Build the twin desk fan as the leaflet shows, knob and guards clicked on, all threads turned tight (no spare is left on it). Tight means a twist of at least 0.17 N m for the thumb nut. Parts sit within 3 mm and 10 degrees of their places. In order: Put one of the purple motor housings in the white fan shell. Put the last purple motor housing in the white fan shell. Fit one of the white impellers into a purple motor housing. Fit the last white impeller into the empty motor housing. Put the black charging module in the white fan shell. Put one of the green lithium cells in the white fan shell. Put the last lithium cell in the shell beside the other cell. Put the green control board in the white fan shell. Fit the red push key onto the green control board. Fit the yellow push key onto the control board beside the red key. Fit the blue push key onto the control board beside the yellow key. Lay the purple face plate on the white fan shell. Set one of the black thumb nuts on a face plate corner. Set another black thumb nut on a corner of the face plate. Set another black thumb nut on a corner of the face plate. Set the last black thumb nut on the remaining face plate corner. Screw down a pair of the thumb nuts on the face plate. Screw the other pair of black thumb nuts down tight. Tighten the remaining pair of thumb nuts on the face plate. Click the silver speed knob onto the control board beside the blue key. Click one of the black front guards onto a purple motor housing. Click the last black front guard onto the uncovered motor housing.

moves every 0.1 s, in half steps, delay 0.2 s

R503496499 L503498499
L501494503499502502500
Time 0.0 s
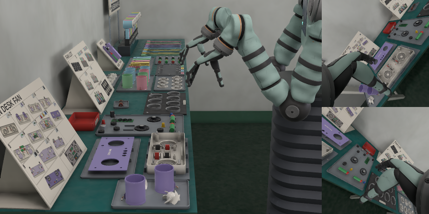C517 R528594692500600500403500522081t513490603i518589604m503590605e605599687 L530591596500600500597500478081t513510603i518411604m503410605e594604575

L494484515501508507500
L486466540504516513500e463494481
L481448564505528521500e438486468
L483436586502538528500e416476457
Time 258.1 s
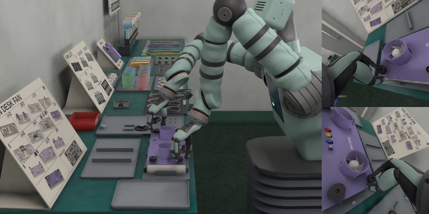C517 R491644640501600499416500446016t513520604i513559605m506537562e540579718 L510644573500600500579500561015t513480604i513442605m505463562e543532564

L504484500e499498479
L503480499e501496476
L501480498e500496473
L498486504e495502479
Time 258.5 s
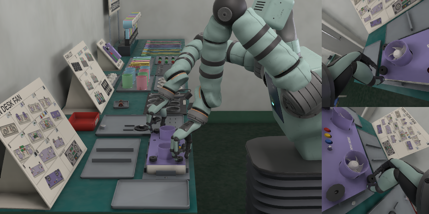C517 R491644640501600499416500446016t513520604i513559605m506537562e540579718 L510642573500600500579500561015t513480604i513442605m505463562e544530560

L496496507e488510489
L493500510500502500500e486512493
L493500510e484514492
L498508504e480518490
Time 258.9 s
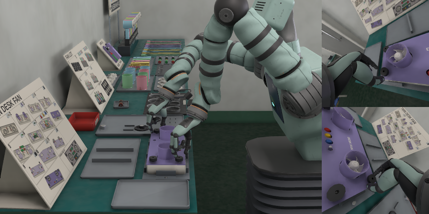C517 R491644640501600499416500446016t513520604i513559605m506537562e540579718 L510640574501600500579500562015t513480604i513442605m505463562e543531557

L502512501e478522491
L503516499e478522491
L501512498e480520490
L501506498e488514494
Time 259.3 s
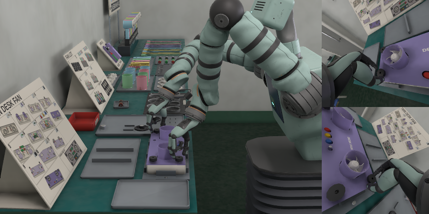C517 R491644640501600499416500446016t513520604i513559605m506537562e540579718 L509642576501600500579500561015t513480604i513442605m505463562e539535555

Le495506497
hold
hold
L503498499
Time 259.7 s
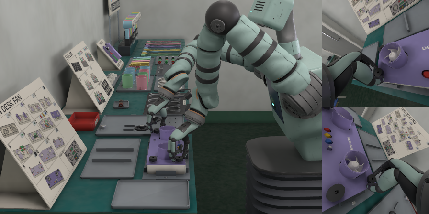C517 R491644640501600499416500446016t513520604i513559605m506537562e540579718 L508644576501600500579500561015t513480604i513442605m505463562e538536555

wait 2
L513498488e531474563
L515496483e540470572
L512490490
L505496496
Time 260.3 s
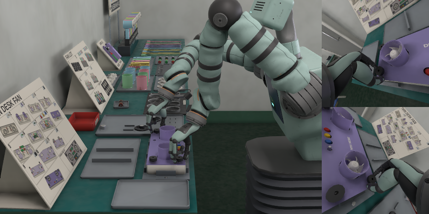C517 R491644640501600499416500446016t513520604i513559605m506537562e540579718 L510644574500600500579500561015t513480604i513442605m505463562e543532564

hold
hold
L503490499
L503482499e499496479
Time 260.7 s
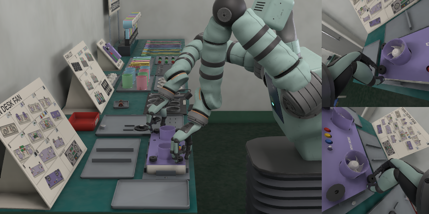C517 R491644640501600499416500446016t513520604i513559605m506537562e540579718 L510644573501600500579499561015t513480604i513442605m505463562e543532564

L503480499e498496472
L501480498e499498475
L499486502500498500500e495502479
L495494506e488510487
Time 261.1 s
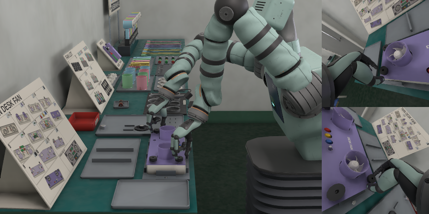C517 R491644640501600499416500446016t513520604i513559605m506537562e540579718 L510641574500600500579500561015t513480604i513442605m505463562e544530560

L494500508e484514492
L494500508e484514492
L498506504e481518493
L502514501e479522494
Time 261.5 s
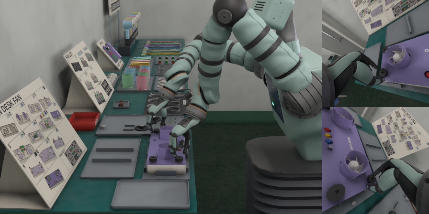C517 R491644640501600499416500446016t513520604i513559605m506537562e540579718 L509640575501600500579500562015t513480604i513442605m505463562e542531557

L503516499e478524491
L501512498e480522490
L501506498e486514493
Le493508496
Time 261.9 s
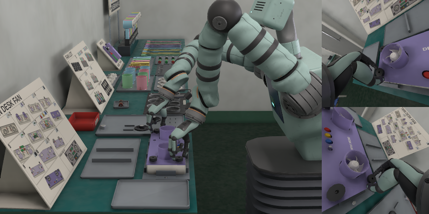C517 R491644640501600499416500446016t513520604i513559605m506537562e540579718 L509644576501600500579500562015t513480604i513442605m505463562e538535555

hold
hold
hold
hold
L503498499
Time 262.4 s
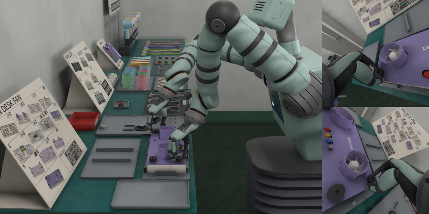C517 R491644640501600499416500446016t513520604i513559605m506537562e540579718 L508644576500600500579500562015t513480604i513442605m505463562e538536555

hold
hold
L512498490e532476566
L514496487e540472579
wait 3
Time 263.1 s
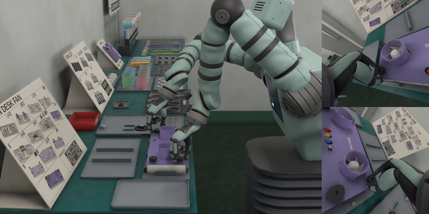C517 R491644640501600499416500446016t513520604i513559605m506537562e540579718 L510644574500600500579500562015t513480604i513442605m505463562e543532564

hold
L501498498
L503494499
L503488499e497500487
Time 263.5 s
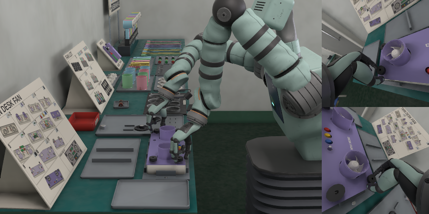C517 R491644640501600499416500446016t513520604i513559605m506537562e540579718 L510644574501600500579500562015t513480604i513442605m505463562e543532565

L503482499e498498477
L501480498e500496473
L500482500e498498477
L498488504e493504483
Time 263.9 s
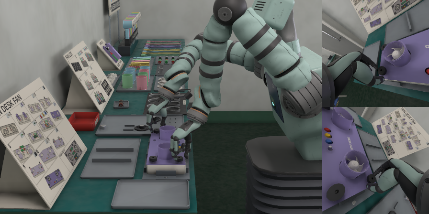C517 R491644640501600499416500446016t513520604i513559605m506537562e540579718 L510642574500600500579500562015t513480604i513442605m505463562e544531562

L495496504e487510486
L495500504e485512486
L498504504e483516489
L500512500e480520492
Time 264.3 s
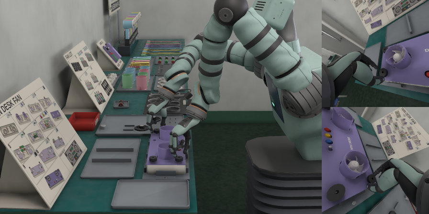C517 R491644640501600499416500446016t513520604i513559605m506537562e540579718 L509640575501600500579500562015t513480604i513442605m505463562e543531558

L501514498499502502500e479520494
L503514499e482518500
L503508499e488512501
hold
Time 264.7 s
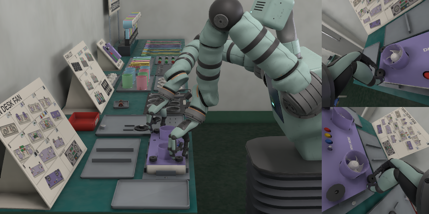C517 R491644640501600499416500446016t513520604i513559605m506537562e540579718 L508642575500600500579500561015t513480604i513442605m505463562e540534557

hold
hold
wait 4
R504496497502500501500 L503498499500506500500e492508485
L503498499502514501500e489512469
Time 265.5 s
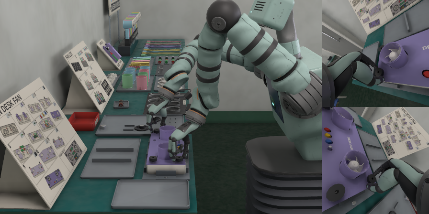C517 R491644640501600499416500446016t513520604i513559605m506537562e540579718 L508644575500600499579500561015t513480604i513442605m505463562e539535557

L501498498502524501500e483520446
L501498498500532500500e479528426
L503498499500528500500e484528435
L503498499502518501500
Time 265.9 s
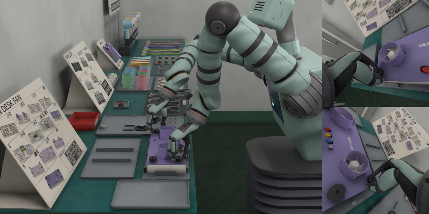C517 R491644640500600500416500446016t513520604i513559605m506537562e540579718 L508644576500600500587500550015t513480604i513442605m505463562e536538546

hold
L502496501500502500500
hold
hold
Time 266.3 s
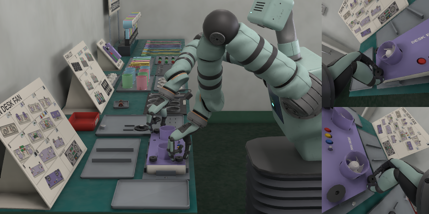C517 R491644640500600500416500446016t513520604i513559605m506537562e540579718 L509644576500600500592500539015t513480604i513442605m505463562e535540541

hold
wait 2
R513498484499498502500 L511498483e494516463
R524498472 L520498470e495524439
R527496487 L525498481e494522459
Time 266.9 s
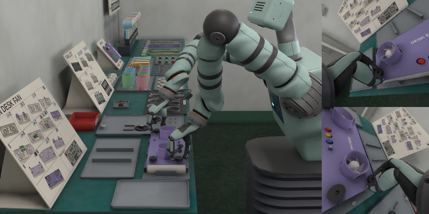C517 R491644640500600500416500446016t513520604i513559605m506537562e540579718 L508644576500600500592500539015t513480604i513442605m505463562e535540541

R526496511 L527498505e489518490
R506498519 L509498518e485522494
R486498515 L488498519e485526490
R478498516 L481498520e487518498
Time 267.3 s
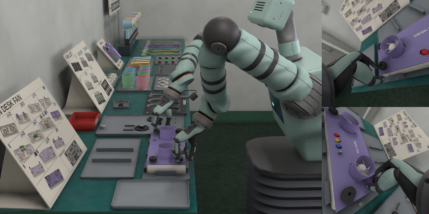C517 R496644638499600500416499445016t513520604i513559605m506537562e541579718 L513644573500600500592500539015t513480604i513442605m505463562e534544533

R481498524 L485498526e489506512
R488498532i499497500 L495496531i501503500
R494498529i499496500 L501496530
R479496502 L479496510502502501500i501506500
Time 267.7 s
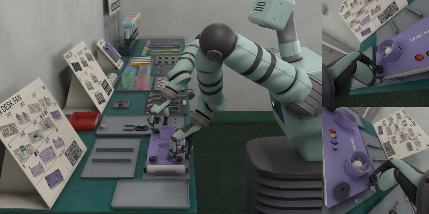C517 R492644641500600500416500445017t513520604i513561606m505537562e542579720 L510644576500600500592500540017t513480604i512438606m505463562e532548534

R461496475 L458496485
R480498469i500500499 L473498473i500501500
R509498478502500501500i500501500 L506500476i500499500
R524494483i500501500 L522496480
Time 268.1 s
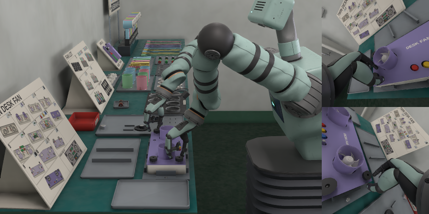C517 R487644643500600499416500445015t513520604i512558606m506537562e540579718 L505644579500600500592500539014t513480604i513443606m505463562e531549534

R524496479 L521496477t495499501
R515496472t505502501 L510498471
R511496470t506504500 L505500469t493496500e505516464
R526498493t506506500 L526500489t494494499e497518485
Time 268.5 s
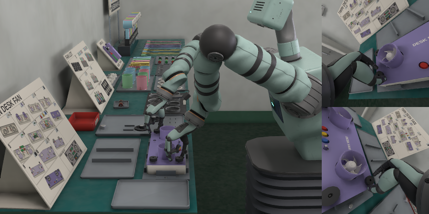C517 R490644638500600500416500445019t509517604i513559605m506537562e538580716 L507644574500600501592500539018t517484605i513442606m505463562e533549528

R541498521t505507499 L546500512t496493499e490502515
R524498528t500502500 L527496525t500498500e489500530
R496496521t498500500 L497496523t502500500
R482498518t498499500 L486498520
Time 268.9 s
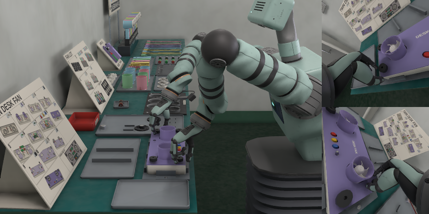C517 R494644637500600500416500445015t515521605i513559605m506537562e540579718 L512644572500600501592500539014t510479605i513442606m505463562e532550527

R482498522i500497500 L485498524t502501500
R490498529 L495496531i501504499
R495498527i500495499 L499496529
R479498502 L478496507i501506499
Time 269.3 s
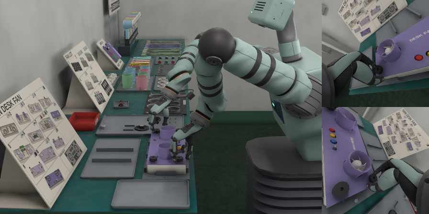C517 R492644642500600500416500445016t513520604i513562606m506537562e543579720 L510644577500600501592500539016t512479605i512438606m505463562e530550533

R461496475 L457496483
R478496468i499500500 L475498474i500501500
R508496480i500501500 L506500479i500499500
R524496483 L519498480
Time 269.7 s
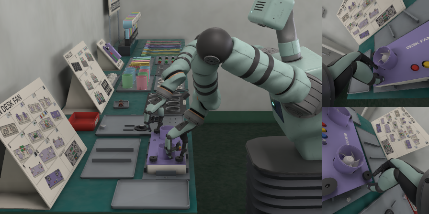C517 R487644643500600500416500445014t513520604i513557605m506537562e540580718 L505644579500600500592500539014t513480605i513443605m505463562e530551531

R524496479 L519496476t495500499
R515496472t505502500 L511498470
R511496470t506503500 L507500468t493497499
R526498493t507506500 L526500489t493494499
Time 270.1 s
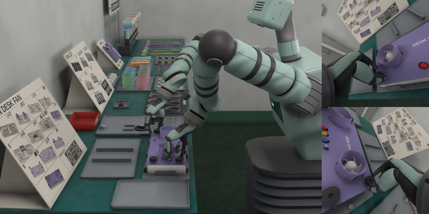C517 R490644639500600500416500445018t509517605i513558605m506537562e538580716 L507644574500600501592500539018t517484605i513442605m505463562e532552525

R541498521t505507499 L546498512t496493499
R524498528t500502500 L527496523t501498500
R496498521t498500500 L497496523
R482498518t497499500 L485498521t503501500
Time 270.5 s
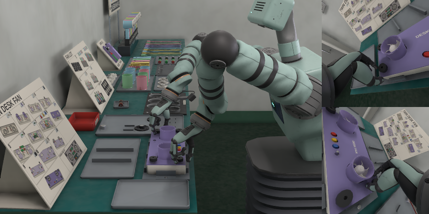C517 R495644638499600500416500445014t515521604i513558605m506537562e541579719 L513644573500600501592500539014t510479604i513442605m505463562e532550528

R482498522i499498500 L485498524t501501500
R490498529t499499500 L496498529
R494498529i499496500 L501496530i501504500
R478498504i499495499 L478494509i500505500
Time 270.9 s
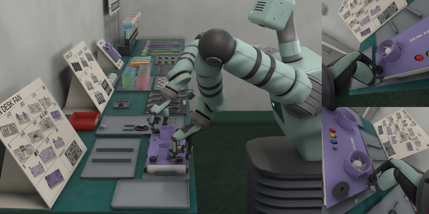C517 R492644642500600500416500445016t513521604i513562606m506537562e543579720 L510644577500600501592500539016t512480604i512438605m505463562e530551532

R461496475i500497500 L457496483i500505500
R478496468i501500500 L475500474i500501500
R509498478i500501500e490496488 L506500479i500499500
R524496483 L520496479
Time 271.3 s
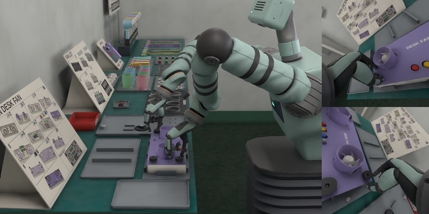C517 R487644643500600500416500445015t513520604i512558605m506537562e540580718 L505644579500600500592500539014t512480604i513442606m505463562e530552531

R524496479 L520496474t496499500
R515496472t506502500 L511498470
R511496470 L507500470t494496500
R528498494t507506500 L525500490t494494499
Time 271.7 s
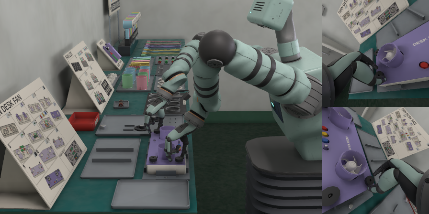C517 R489644639500600500416500445018t508517604i513559605m506537562e539579716 L507644575500600501592500539018t517483605i513442606m505463562e532552526

R543498522t504507499 L545498514t496494499
R524498528t500502500 L528496524t500498500
R494498520t498499500 L498496521t502501500
R480498517i500499500 L485498521
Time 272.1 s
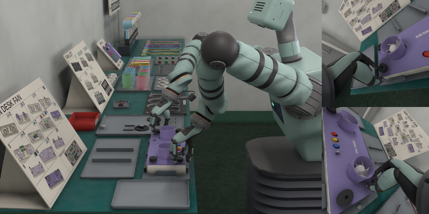C517 R495644638499600500416500445014t515521604i513559605m506537562e541579718 L513644573500600501592500539014t510479604i513442606m505463562e532551527

R482498522 L485498524
R489500530i499496500 L496498529i501504499
R494498529 L499496529t501500500i502505499
R479496502i500495499 L478496509i502507499
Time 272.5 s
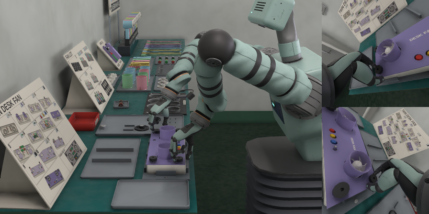C517 R492644642500600500416500445017t513520604i513562606m506537562e543578720 L510644577500600501592500539017t512480604i512438606m505463562e530551532

R461496475i500498499 L457496483
R480498469i500501500 L475498474i499500500
R511498479i500501500 L507500477
R524496483 L519498480
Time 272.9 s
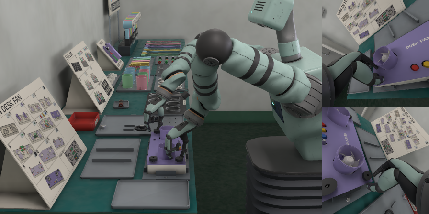C517 R487644643500600500416500445015t513520604i513557605m506537562e540579718 L505644579500600500592500539014t513480604i514443605m505463562e530552531

R523496478 L519496476t495499500
R515496472t505502500 L511498470
R510496471t506504500 L505500469t493496499
R526498493 L526500489t494494499
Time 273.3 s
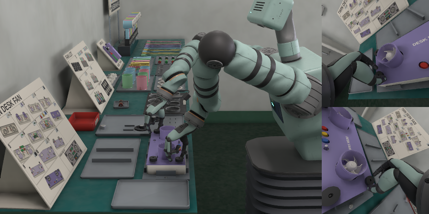C517 R490644638500600500416500445018t509516605i513558605m506537562e538579715 L507644574500600501592500539018t517484605i513442605m505463562e532552525

R542498519t504507499 L546498512t496493499
R524498528t500502500 L528496524t500498500
R496498521 L497496523t502501500
R482498518t498499500 L485498521
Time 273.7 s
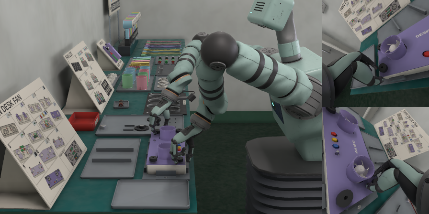C517 R495644638499600500416500445014t515521604i513558605m506537562e541579718 L513644573500600501592500539013t510478604i513442605m505463562e532551527

R480498521 L485498524t502501500i501502500
R488498519 L493496519
Ri500496500 Li502505500
L504496505
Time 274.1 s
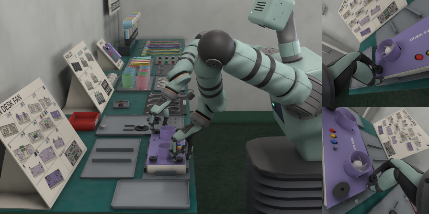C517 R492644641500600500416500445016t513521604i513561605m506537562e542579720 L510645577500600501592500539016t512480604i512438606m505463562e530551531

Ri500495499 Li501506499
Ri500494499 Li501507499
R504498502i500494499 L504496502
R504498513i500494499 L505496512i500507498
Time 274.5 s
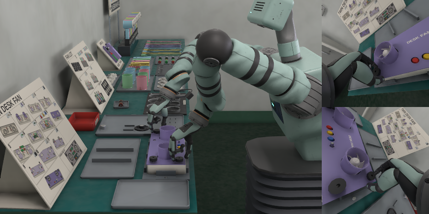C517 R492644642500600500416500445016t513521604i513561606m506537562e542579720 L510644578500600501592500539016t513480604i513438606m505463562e530551531

R500498518i501493499 L502496519i500507498
R478498500 L478496504i500508498
R460496477 L456496484
R479496471i500501500 L476500477i500499501
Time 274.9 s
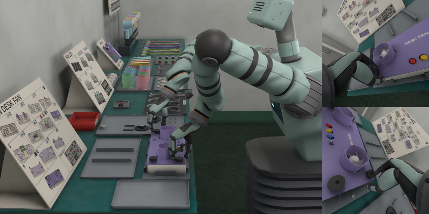C517 R491644644500600500416500445015t513521604i512559605m506537562e543579721 L510644580500600501592500539015t513480604i513441605m505463562e529551533

R511498479i500504500 L507500477i500496501
R524496483 L520496479
R523496478 L519498476t495499500
R515496470t506501501 L511498470t494499500
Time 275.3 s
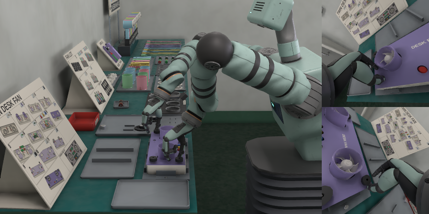C517 R487644640500600500416500446014t510520604i513556605m506537562e539579717 L505644577500600501592500539014t517480604i513444605m505463562e530553528

R511496470t507503500 L505498469t493497500
R528498494t507506500 L526500489t493494499
R543498522t505507499 L546500512t495493499
R524498528t500502500 L528496524t500498499
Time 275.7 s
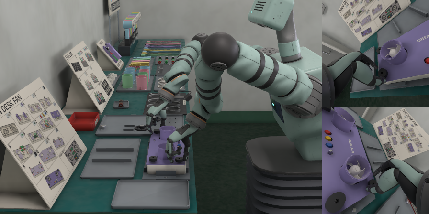C517 R490644636500600500416500445020t512515605i513558605m506537562e537579715 L507644572500600501592500539019t514484605i513442605m505463562e533553523

R494498520t498500500 L497496523t503500500
R480498517t497499500i499499501 L485498521t503501500
R482498522 L485498524
R490498529 L495496531
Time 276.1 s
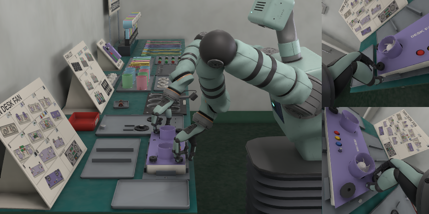C517 R494644639499600500416499445015t514521605i514560605m506537562e541579719 L512644574500600500592500539015t511479604i512440605m505463562e531552528

R494498529i499496499 L501496530t500501500i501505500
R478496504i500494499 L478496507
R461496475i500497499 L457496483i500505500
R480498469i501500500e474500471 L475498474i500501500
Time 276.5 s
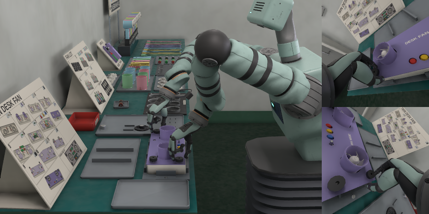C517 R491645644500600500416500445016t513520605i512560606m506537562e543579721 L510645580500600500592500539016t512479604i513439605m505463562e529552533

R509498478i500501500 L505498478i499499500
R524496483 L519496480i500498500
R524496479t504500500i500501500 L519498476t496498500
R515496470 L511498470t494497500
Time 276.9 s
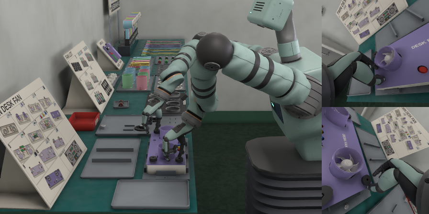C517 R487645640500600500416500445015t509520604i513558605m506537562e539579717 L505644577500600501592500539016t516481604i513443605m505463562e530553528

R509496469t507503500 L507500470t494496500
R526496493 L526500489t494493499
R543498522t504506500 L546498512
R524498528t500502500 L528496524t500498500
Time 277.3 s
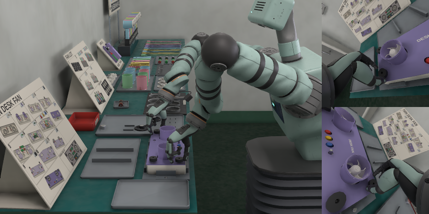C517 R491644635500600500416500445018t513517605i513559605m506537562e538579715 L508644571500600501592500539017t512482605i513441605m505463562e532553523

R494496520t498500500 L497496523t502501500
R480498517 L485498521
R482498522 L485498524i501503500
R490498529i499497500 L496498529
